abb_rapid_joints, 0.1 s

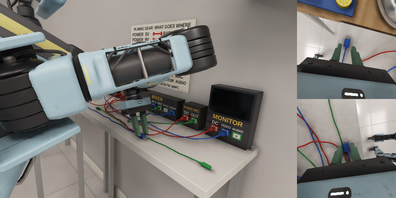R joints 136 21 -111 113 -82 93 -3, 424 -134 23, 1 -37 -93, -100 -1 0, 26. L joints 143 78 -117 120 -105 98 -50, 415 474 32, 1 38 -93, 100 -1 1, 30. Torso joints 380. Base. Camera 20 -603 309, 65 71 -25, 75 -66 5
T_ROB_R: MoveAbsJ [135.5,21.4,-110.6,112.9,-82.3,92.8,-3.3], vmax, fine, tool0;
T_ROB_R: g_MoveTo 25.8;
T_ROB_L: MoveAbsJ [142.6,78.0,-117.3,119.9,-105.0,98.1,-50.0], vmax, fine, tool0;
T_ROB_L: g_MoveTo 29.7;
Set_torso [379.5];
Set_base [0.0,0.0,0.0];

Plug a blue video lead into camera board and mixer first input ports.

T_ROB_R: MoveAbsJ [135.2,21.2,-110.7,112.9,-82.6,92.6,-3.0], vmax, fine, tool0;
T_ROB_L: MoveAbsJ [142.2,78.3,-117.5,119.8,-105.5,97.5,-50.2], vmax, fine, tool0;
Set_base [0.2,0.0,0.0];
